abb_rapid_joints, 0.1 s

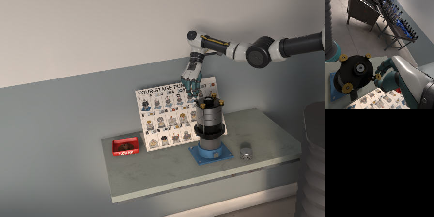R joints 63 26 36 49 -103 -90, 570 -389 294, 0 0 -100, 24 97 0, 13, tips 14 31 124, 24 60 125, 6 59 125, -10 43 56, -22 42 51. Torso joints 447. Base. Camera 247 947 880, 31 -85 -43, -95 -30 -9
MoveAbsJ [63.1,25.9,35.5,49.2,-103.1,-89.5], vmax, fine, tool0;
g_MoveTo 13.3;
Set_thumb [14.4,31.4,124.3];
Set_index [23.8,60.0,125.2];
Set_middle [5.7,59.3,125.1];
Set_ring [-10.1,43.4,55.8];
Set_little [-21.9,41.7,51.1];
Set_torso [447.3];
Set_base [0.0,0.0,0.0];

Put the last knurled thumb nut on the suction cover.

MoveAbsJ [60.7,26.4,39.9,50.8,-104.3,-87.6], vmax, fine, tool0;
g_MoveTo 0.0;
Set_thumb [16.4,45.3,120.3];
Set_index [22.2,50.8,122.2];
Set_middle [6.0,55.2,123.3];
Set_ring [-10.5,43.0,55.7];
Set_little [-21.3,40.9,51.3];
Set_base [0.0,-0.1,0.0];
